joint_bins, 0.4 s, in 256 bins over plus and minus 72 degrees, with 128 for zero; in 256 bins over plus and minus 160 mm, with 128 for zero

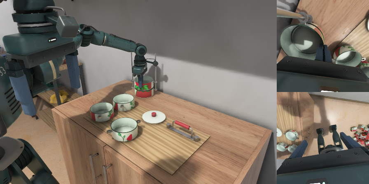R joints 130 12 -91 89 -50 98 -100, 352 17 383, 0 0 -100, 0 -100 0, 110. L joints 37 105 -69 66 115 -68 -37, 214 738 85, -1 1 -100, 8 -100 -1, 4. Torso joints 364. Base. Camera 656 -242 553, -38 82 -43, 91 41 -3

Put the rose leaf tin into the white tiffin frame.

128 128 128 128 128 128 128 255 128 128 127 128 128 129 128 0 128 128 128 128
